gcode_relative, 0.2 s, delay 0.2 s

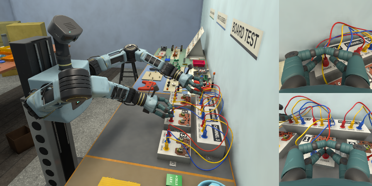R 577 -30 82, 91 15 -38, 16 -99 0, 0, tips 19 -4 109, 19 8 109, -19 9 131, -19 -8 131. L 720 181 109, 88 -34 -34, -35 -93 1, 0, tips 19 4 109, 19 -8 109, -19 -17 130, -19 18 129. Base. Camera 612 -814 539, -21 88 -43, 97 22 -1

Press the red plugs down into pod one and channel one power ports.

T1 M100 (middle) 0.0 21.7 5.9
T1 M100 (ring) 0.0 -21.1 5.5
T2 G91 G1 X0.0 Y0.0 Z0.0 A0.0 B0.0 C0.0 S0.1
